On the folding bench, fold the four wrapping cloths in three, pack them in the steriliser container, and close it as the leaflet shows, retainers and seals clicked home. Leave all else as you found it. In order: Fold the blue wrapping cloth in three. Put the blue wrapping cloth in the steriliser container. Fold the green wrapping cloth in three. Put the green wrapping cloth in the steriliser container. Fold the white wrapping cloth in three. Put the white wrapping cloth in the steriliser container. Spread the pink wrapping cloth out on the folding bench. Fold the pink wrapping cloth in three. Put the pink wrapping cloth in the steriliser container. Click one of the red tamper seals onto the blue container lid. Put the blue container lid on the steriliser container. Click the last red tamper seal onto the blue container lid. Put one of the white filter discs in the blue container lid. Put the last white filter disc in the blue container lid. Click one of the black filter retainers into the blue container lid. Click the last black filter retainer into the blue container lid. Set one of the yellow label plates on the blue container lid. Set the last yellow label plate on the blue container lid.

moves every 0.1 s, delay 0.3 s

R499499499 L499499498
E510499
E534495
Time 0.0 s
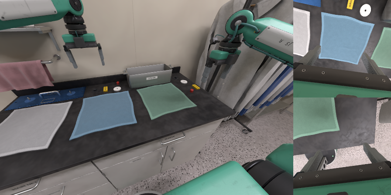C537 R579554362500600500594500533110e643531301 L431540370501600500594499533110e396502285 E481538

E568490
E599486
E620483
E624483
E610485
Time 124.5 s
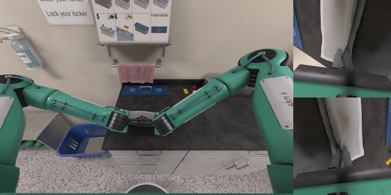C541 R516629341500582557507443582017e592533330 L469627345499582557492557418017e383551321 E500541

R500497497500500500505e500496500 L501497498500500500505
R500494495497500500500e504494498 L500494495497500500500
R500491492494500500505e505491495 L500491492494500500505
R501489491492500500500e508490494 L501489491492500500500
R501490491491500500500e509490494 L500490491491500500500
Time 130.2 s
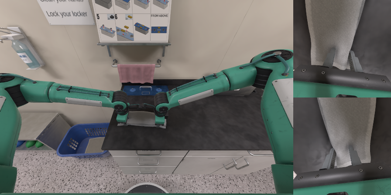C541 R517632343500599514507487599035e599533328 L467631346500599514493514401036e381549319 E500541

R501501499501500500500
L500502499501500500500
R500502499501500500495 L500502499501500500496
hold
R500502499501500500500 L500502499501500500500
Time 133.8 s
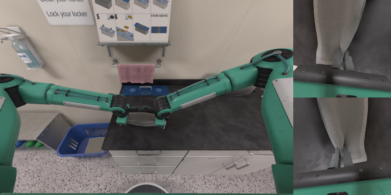C541 R517632343499597524507476597009e599533328 L467631347500597525493525403008e380549319 E500541

R501485502 L499484503
R501482506 L501482507
R501480511499500500500 L501481511499500500500
R502480514 L501480514498500500500
R502480514499500500500 L502480514
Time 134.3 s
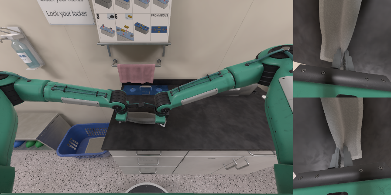C541 R517625345500597523507477597009e600529326 L467624348500597523492523403008e380546318 E500541

R502480513499500500500e501491496 L502480513499500501500
R502480513498500500500 L502479513499500501500
R504477514499499500500 L503477513499499500500e507488502
R506474516 L505475513e507487502
R507472516501498499500 L507473513500498500500e509488503
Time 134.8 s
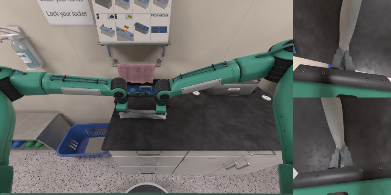C541 R518615352500598520507480598009e602524323 L468613356499598521492520402008e382541318 E500541

R507472516 L507472513500497500500e509489503
R507472516500498499500 L507472513e509489503
R508473517500498499500 L507472514500498500500e511490504
R509473521 L508474518e513491505
R509474525500498500500 L509475522500498499500e515492506
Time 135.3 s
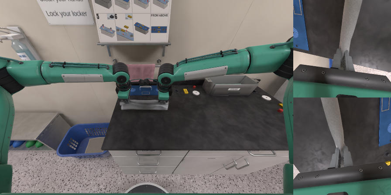C541 R521600361500598520504480598009e605519319 L471599364499598520495520402008e386534319 E500541

R510474527500498500500 L509474524
R510474527501498499500 L509474524501498500500
R510474527 L509474524501498500500
R509476525500498499500 L509476522500498500500
R506485515500499500500 L505485514
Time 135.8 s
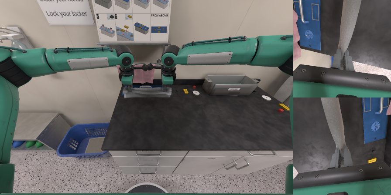C541 R526586375500598520501480598009e606517318 L476586376500598520499520402008e394529322 E500541

hold
R500499499
L499499498
hold
hold
